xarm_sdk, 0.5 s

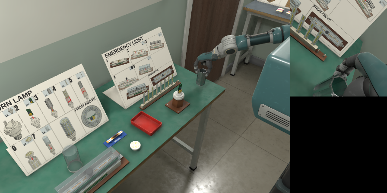R 504 -315 109, 0 0 -100, 100 8 0, 37, tips 15 19 124, 23 72 125, 7 72 125, -9 40 58, -21 40 53. Base. Camera -30 674 874, 53 -54 -66, -72 -70 0
arm.set_servo_cartesian([503.6, -314.7, 108.9, 179.8, -0.2, 94.3])
arm.set_gripper_position(329)
arm.move_thumb(15.0, 19.5, 124.2)
arm.move_index(23.4, 71.6, 125.2)
arm.move_middle(6.8, 71.7, 125.1)
arm.move_ring(-9.3, 39.9, 57.9)
arm.move_little(-21.0, 40.4, 52.7)
base.move(0.0, 0.0, 0.0)

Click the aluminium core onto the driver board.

arm.set_servo_cartesian([504.7, -226.2, 193.5, 180.5, -0.2, 93.1])
arm.set_gripper_position(197)
arm.move_thumb(17.4, 47.1, 116.4)
arm.move_index(22.0, 58.1, 121.7)
arm.move_middle(5.6, 57.1, 120.4)
arm.move_ring(-10.0, 41.6, 56.2)
arm.move_little(-21.2, 41.8, 50.7)
